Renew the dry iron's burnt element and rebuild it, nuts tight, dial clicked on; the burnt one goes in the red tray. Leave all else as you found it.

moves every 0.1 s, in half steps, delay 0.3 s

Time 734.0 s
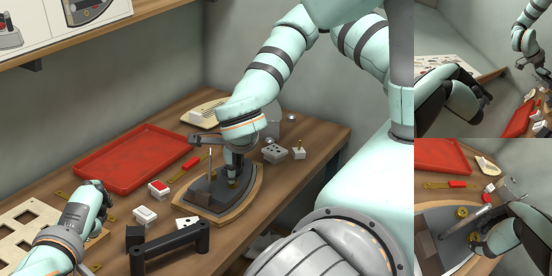C529 R517652482499600500535501594022t513522604i520557605m505557605e556576506 L467624418518553583488585449000t518463567i515461604m505463562e466610300

R503498501500616500500
R503500501500616500500
R503500501500614500500
R503498501500614500500e548582520
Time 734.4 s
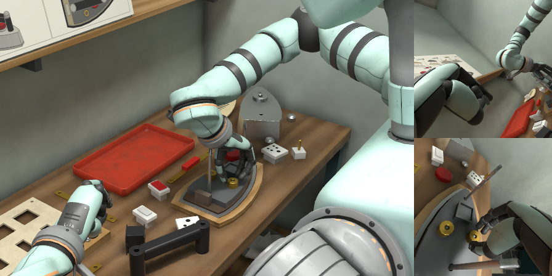C529 R517652481500600500595500531023t513521604i520557605m505557605e555587507 L467624418518553583488585449000t518463567i515461604m505463562e466610300

R503498501500614500500
R506500501500614500500
R504506500501614502500
R503510501499608503500e572600490
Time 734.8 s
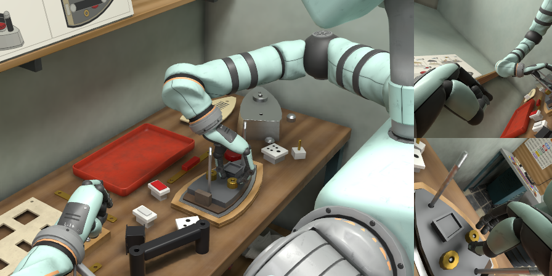C529 R517652481500600500585500447023t513521605i520557605m505557605e564604511 L467624418518553583488585449000t518463567i515461604m505463562e466610300

R503508501498568501500
hold
hold
hold
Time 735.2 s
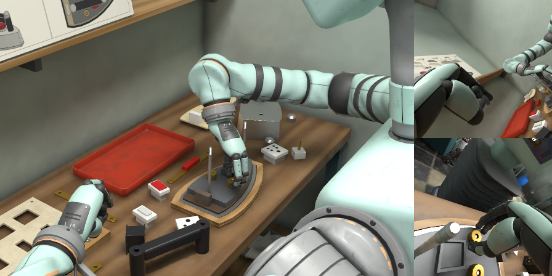C529 R518654482500600500528500404023t513521605i520557605m505557605e579622510 L468624418518553583488585449000t518463567i515461604m505463562e466610300

hold
hold
Rt500506500i500497501m500496501
R501496497501496502500
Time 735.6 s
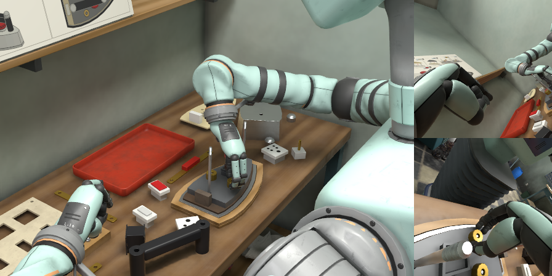C529 R517654482500600500527500404023t513521605i520557605m505557605e579623510 L467624418518553583488585449000t518463567i515461604m505463562e466610300

R501496497501492502500t500506500i500496500m500495500
R502498499500486500500t500502499i500499499m500499499
R502498499500472500500t500508498i500497499m500497498
R501498497500456500500t501514495i499495498m500494497
R502496496500426500500t501518494i499492498m500493497
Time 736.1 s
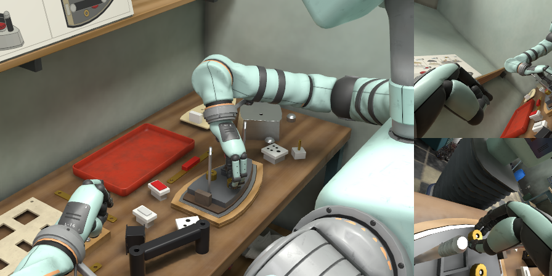C529 R517654481500600500533500406017t513524605i520554605m505553606e578621511 L467624419518553583488585449000t518463567i515461604m505463562e466610300

R502496496500400500500i499493498
R502496496502390499500t500517495
R502496496503388501500t499516495m499494498
R502496496500386500500e442426480
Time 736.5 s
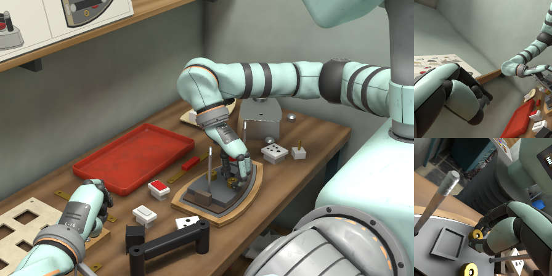C529 R517654481500600500576500435014t514525604i520552605m506552605e567608512 L467624419518553583488585449000t518463567i515461604m505463562e466610300

R502496499500386500500
R503496498502386499500
R502498496504384500500
R502496496502384499500e488452489
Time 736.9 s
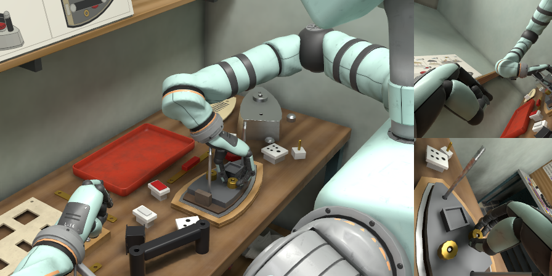C529 R517654482499600499599501514014t514526604i520553605m505553605e556591508 L467624419518553583488585449000t518463567i515461604m505463562e466610300

R503496498502386499500
R503496501501386502500
R502496499501386502500
R503496498500388500500
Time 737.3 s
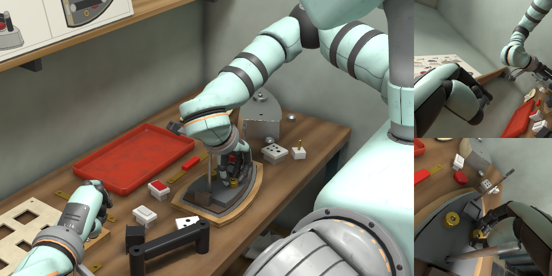C529 R517654481500600500553500585014t514526604i520553605m505553605e554580506 L467624418518553583488585449000t518463567i515461604m505463562e466610300

R502496499500388500500e566484527
R500498500498388501500t500513496i499493498m501495498
R501498502500388500500t500511496i499494498e598478528
R502496499500388500500t501513496m500493497e592460511
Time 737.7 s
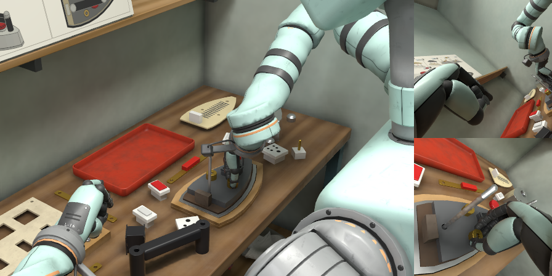C529 R517653481500600501470499595014t514527604i520553605m504553605e564573509 L468624418518553583488585449000t518463567i515461604m505463562e466610300

R503496498497388499500t501516494
R502498499497388499500i499494498m500493497e600510513
R502498499498396501500e576512509
R500494500497434502500t501515495m500492497
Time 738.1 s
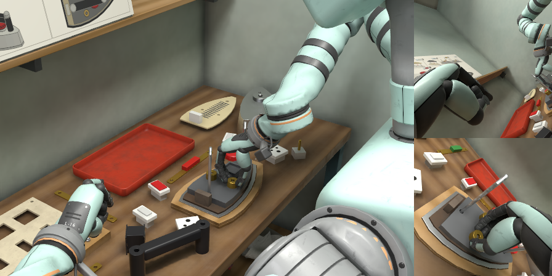C529 R517654481501600501408500540014t514526604i519552605m505553605e584567513 L467624419518553583488585449000t518463567i515461604m505463562e466610300

hold
hold
hold
R501494497500516500500t500512497i500496499m500495498
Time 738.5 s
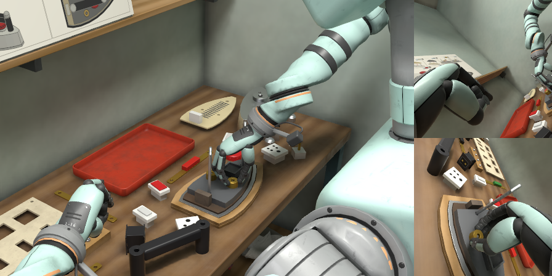C529 R517654481500600500401500490014t514526604i519552605m505552605e594568514 L467624419518553583488585449000t518463567i515461604m505463562e466610300

R501492497500538500500t500504499i500499500m500498499
R501488497500572500500t500499500i500501500m500501500
R499486498500602500500t501499500i500502500
R500490500501614502500t501498500i500502500m500501500
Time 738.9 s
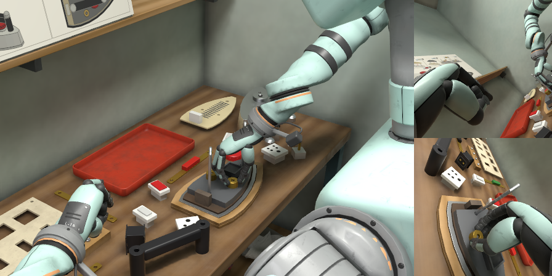C529 R517653481500600500400500503015t513526604i520552605m505553605e594570514 L467624419518553583488585449000t518463567i515461604m505463562e466610300

R502496499501618502500t500497500i500502500m500502500e380500481
R500498500500618500500t499497500i500502500m500503500
R500496500502618499500i500502500
R502496499502620499500
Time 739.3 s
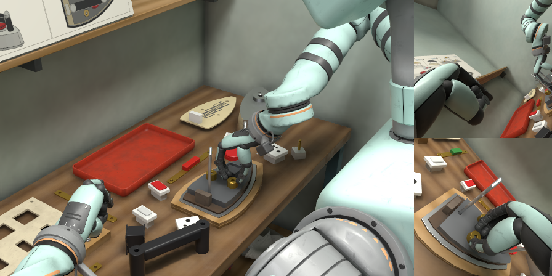C529 R517652481500600499433501574018t514524604i520554605m505555605e577572513 L467624418518553583488585449000t518463567i515461604m505463562e466610300

R502496496502620499500t499499500
R502498496502618499500m501500500
R503498498502618499500i500501500e465544489
R504498500502616499500
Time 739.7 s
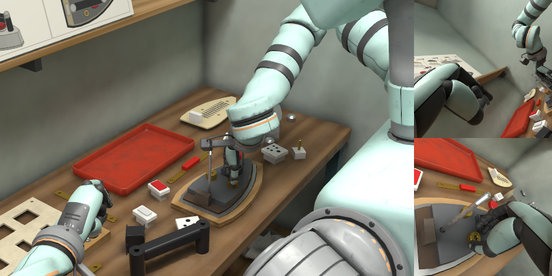C529 R517652481499600499515501599022t513522604i520556605m505557605e558574507 L467624418518553583488585449000t518463567i515461604m505463562e466610300

R503498501500616500500
R502498499500616500500
R502498499500614500500e522566517
R503498501500614500500
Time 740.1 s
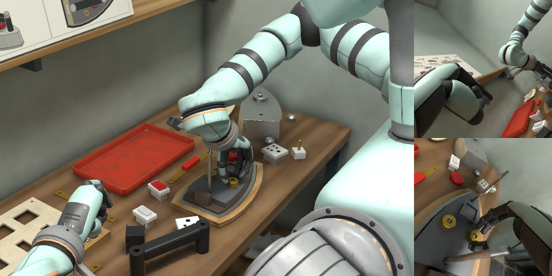C529 R517652481499600500586501551023t513522604i520557605m506557605e554584506 L467624418518553583488585449000t518463567i515461604m505463562e466610300

R504500502500614500500
R503500501498614501500
R503500501498614501500e566596511
R503506501501614502500
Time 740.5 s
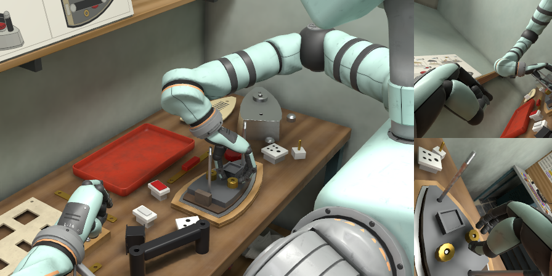C529 R517652481500600501594500466023t513522604i520557605m506557605e561599510 L467624418518553583488585449000t518463567i515461604m505463562e466610300

R503512501501606502500
R503506501498566501500
R503500501498524501500
hold
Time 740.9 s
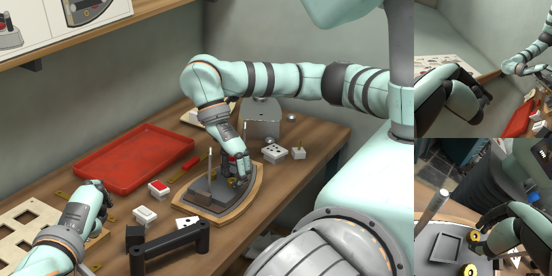C529 R517653481500600501537501407023t513522604i520557605m506557605e577619511 L467624418518553583488585449000t518463567i515461604m505463562e466610300

R501498497
Rt500503500i500498500m500497500
R503498498500498500500t500505500i500496500m500495500
R503498498500494500500m500495500
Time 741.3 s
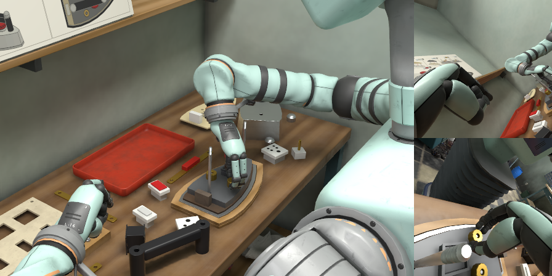C529 R517654481500600500526500404023t513522604i520557605m506557605e579622511 L467624418518553583488585449000t518463567i515461604m505463562e466610300

R502498499502490499500t500499500i500496500m500495500
R502496499502486499500i500496500
R502496499500474500500t501505499i500499500m499498499
R502498499500456500500t501512497i499497499m499496498
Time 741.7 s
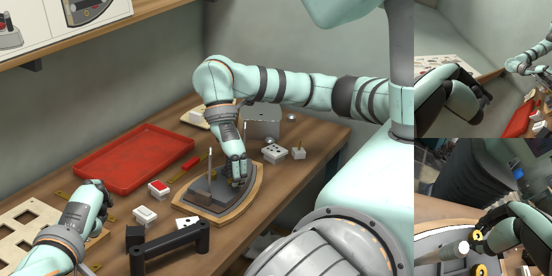C529 R517654481500600500530500405017t512523605i520554605m506552606e578621511 L467624419518553583488585449000t518463567i515461604m505463562e466610300

R502498499501426502500t501518495i499495498m499494497
R502496499500400500500t500515496
R501496497500390500500t500515495i499494497m500494497
R501496497500388500500t500515495i499493498e434422482
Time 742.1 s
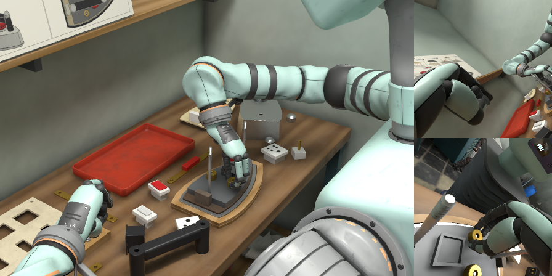C529 R517654481499600500569501428014t514525604i520553605m505551605e571612512 L467624419518553583488585449000t518463567i515461604m505463562e466610300

R503496498500386500500
R503496498502386499500t499514496m500493497
R503498498503386501500t500515495i499493498m500493497
R503500498503386501500e474448481
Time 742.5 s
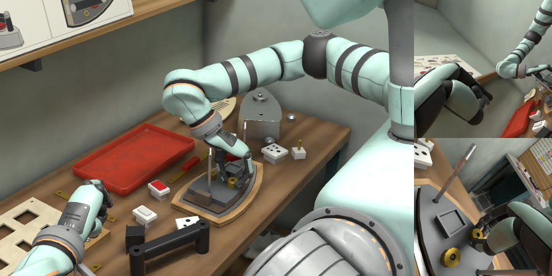C529 R517654481500600500600500494014t514526604i520554605m505551605e558595509 L467624418518553583488585449000t518463567i515461604m505463562e466610300

R502496499502386499500t501514495i499495498m500494497
R500496500502386499500t501515495i498494498m500493497
R500496500503388501500i498493498e517462504
R500496500501388502500
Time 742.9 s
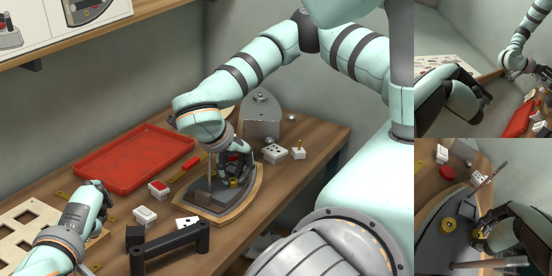C529 R517654481500600500570500572014t513527604i521554605m505552605e553582506 L467624418518553583488585449000t518463567i515461604m505463562e466610300

R500496500500388500500
R500496500499388498500
R499498498498388501500
R497498499498388501500e598484528
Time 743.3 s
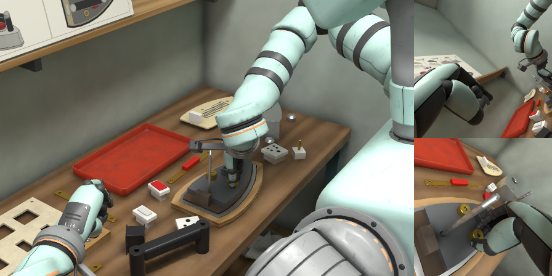C529 R518654481500600501491499600013t513527604i520554605m504552605e560574508 L468624418518553583488585449000t518463567i515461604m505463562e466610300

R499496498500388500500e593466512
R501496497499390498500
R501496497497390499500e600510513
R501496497497396499500e576518509
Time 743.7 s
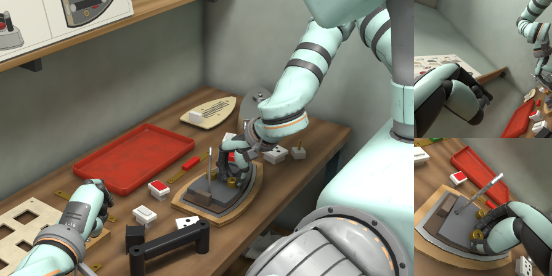C529 R517654482500600501418499558014t512526604i520553605m504552605e579568512 L468624419518553583488585449000t518463567i515461604m505463562e466610300

R501496497499434503500
hold
R500496496498496501500
R500496496
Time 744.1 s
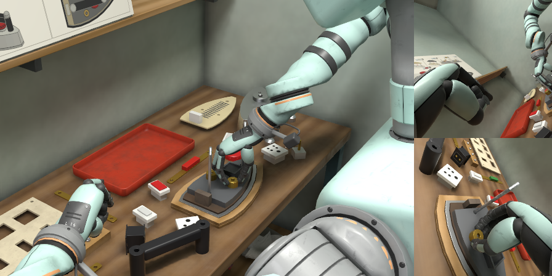C529 R518654482500600501400500492014t512526604i520553605m505552605e594569514 L468624419518553583488585448000t518463567i515461604m505463562e466611300

hold
R500496496500504500500t502512497i500496499m500494498
R500494496500516500500t501504499i500499499m500498499
R500492496500536500500t500499500i500501500m500501500
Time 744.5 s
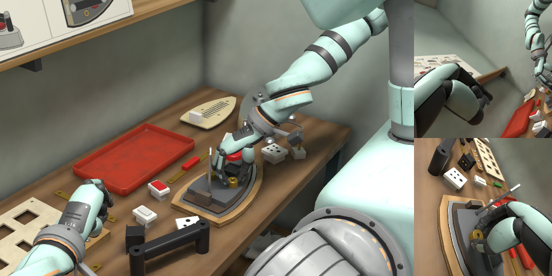C529 R517654482500600500401500490014t512526604i520553605m505552605e595569514 L468624419518553583488585449000t518463567i515461604m505463562e466610300

R500490496502570499500t500499500m500502500
R500486496500600500500t501498500i499502500m500502500
R501490497501614502500t501498500i500503500m500502500e403506493
R499496498501618502500i500502500e379498484
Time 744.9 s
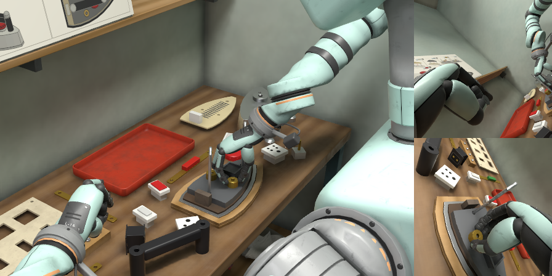C529 R517653481501600500402501519017t511524604i520554605m505554606e593572515 L467624419518553583488585449000t518463567i515461604m505463562e466610300

R499496498501620502500
R501496497502620499500m500502500
R502496499502618499500t500499500
R502496499503618501500m501501500
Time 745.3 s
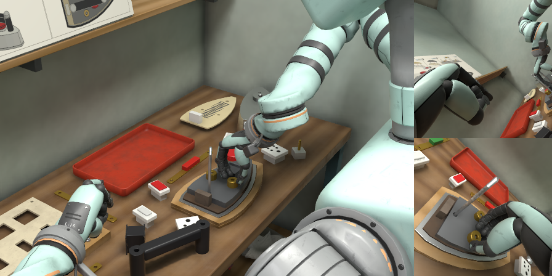C529 R517652481500600499450501587021t512523604i520556605m505556606e571572512 L467624418518553583488585449000t518463567i515461604m505463562e466610300

R502496499504618500500
R503498498502618499500i500501500
R502498496500618500500e482550497
R502498499500616500500t501500500
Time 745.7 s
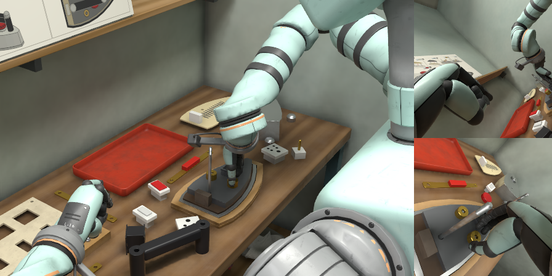C529 R517652481500600500536500593022t512522604i520556605m505557606e555577506 L467624418518553583488585449000t518463567i515461604m505463562e466610300

R503498501502614499500
R503498501500614500500e521568515
R503498501500614500500
R504500502500614500500
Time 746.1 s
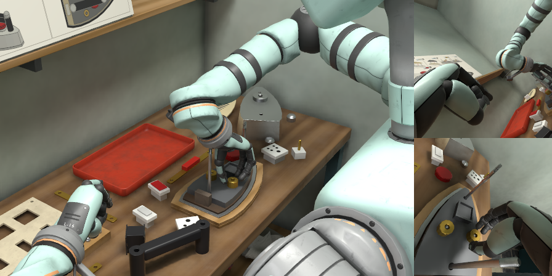C529 R517652481500600500595500531023t513522604i520557605m506557606e554587507 L467624418518553583488585449000t518463567i515461604m505463562e466610300

R503500501501614502500
R503500501501614502500e565600509
R503506501499614503500
R503510501498608501500
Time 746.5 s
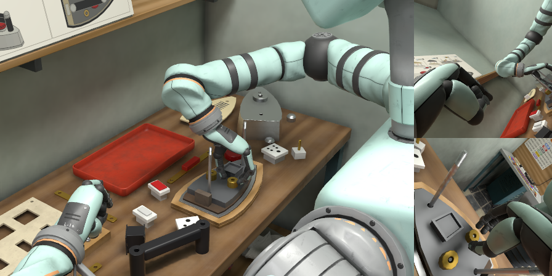C529 R517652481500600501585500447023t513522604i520557605m506557606e564605511 L467624418518553583488585449000t518463567i515461604m505463562e466610300

R503506501500568500500
hold
hold
hold
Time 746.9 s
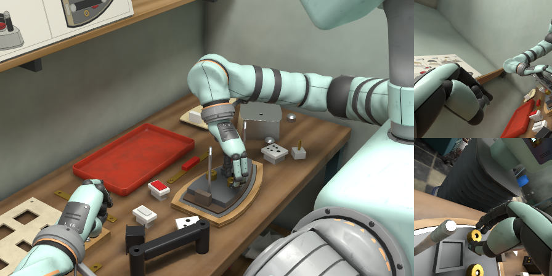C529 R517654481500600500528500404023t513522604i520557605m506557606e578624510 L468624419518553583488585449000t518463567i515461604m505463562e466610300

hold
hold
hold
hold
hold
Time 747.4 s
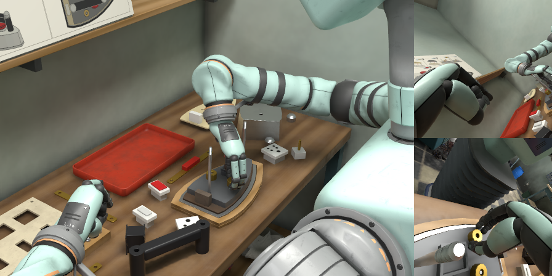C529 R517654481500600500527500404023t513522604i520557605m506557606e578624510 L467624419518553583488585449000t518463567i515461604m505463562e466610300

Rt500505500i500496500m500494500
R502496499498496501500
R502496499498492501500t499500500
R503498498500486500500i500496500m500497499
R503498498500472500500t500504499i501500500
R502496499500456500500t501512497i500498499m500496498
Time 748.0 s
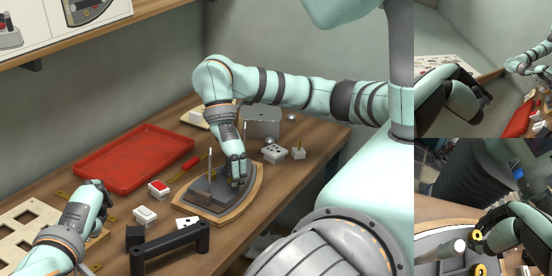C529 R517654481500600500530500405018t513523605i520554605m506552606e578623510 L467624419518553583488585449000t518463567i515461604m505463562e466610300

R501498497501428502500t501518495i499496498m499494497
R501496497501402502500t501519494i499494498m499493497
R502496499502390499500t501517495
R503496498502386499500t500515495i499493498
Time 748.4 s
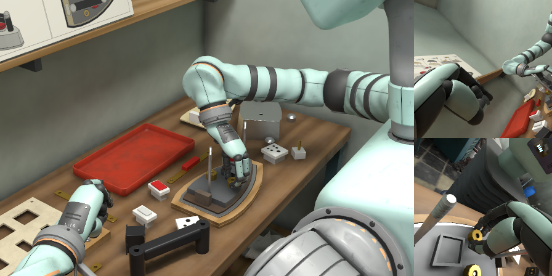C529 R517654481499600500562500421014t513525604i520553605m505550605e571614511 L467624419518553583488585449000t518463567i515461604m505463562e466610300

R503494498500386500500e445424480
R502496499500388500500
R502496499501386502500
R503498498503384501500
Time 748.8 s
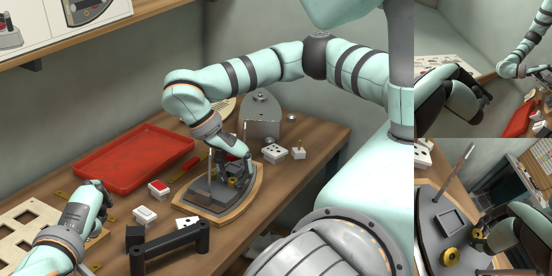C529 R517654481500600500600500494013t514526604i520554605m505550605e558595509 L467624418518553583488585449000t518463567i515461604m505463562e466610300

R502496499504386500500e488450489
R500496500502388499500
R500496500500388500500
R500496500501386502500
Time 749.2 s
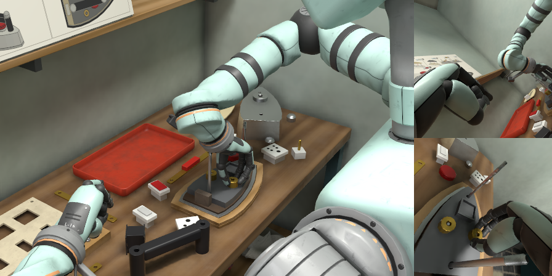C529 R517654481500600500570500572013t513527604i520554605m505551605e553583506 L467624418518553583488585449000t518463567i515461604m505463562e466610300

R499496498499386503500e542462511
R499496498498388501500
R498496497498388501500
R496498498498386501500e598488528
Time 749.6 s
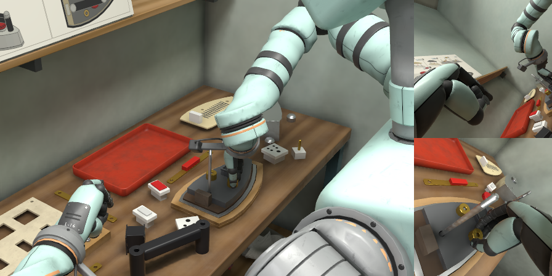C529 R518654481500600501491499600013t512527604i520554605m504551605e559573508 L468624418518553583488585449000t518463567i515461604m505463562e466610300

R498496497500386500500e603478520
R500496496498388501500t504515495i499495498m501492497
R501496494497388499500e596506510
R501496494498394501500e569506504
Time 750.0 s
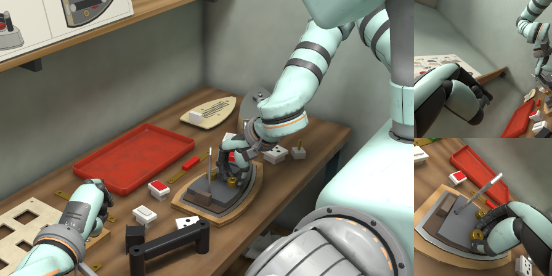C529 R517654482501600501419500558013t511526604i520553605m504551605e579569513 L468624419518553583488585449000t518463567i515461604m505463562e466610300

R498496494498434504500
hold
Rt505516495
hold
